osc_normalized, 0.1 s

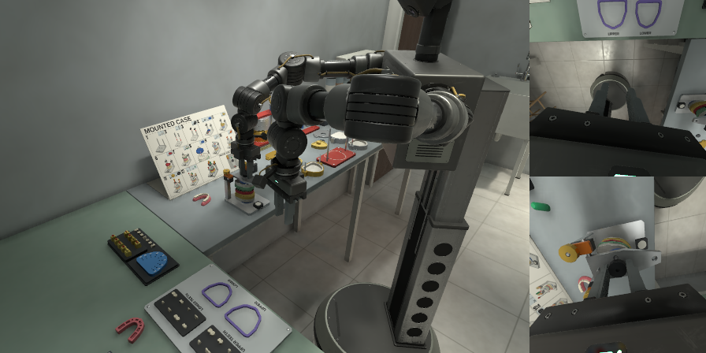R 595 -34 132, 0 0 -100, -80 60 0, 29. L 432 374 250, 0 0 -100, 60 -80 0, 32. Base. Camera 407 1061 755, 9 -86 -50, -99 -11 0

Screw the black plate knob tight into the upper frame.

[0.000, 0.000, 0.000, 0.001, 0.000, -0.329, 1.00, 0.000, 0.000, 0.000, 0.000, 0.000, 0.000, 0.41, 0.000, 0.000, 0.000]
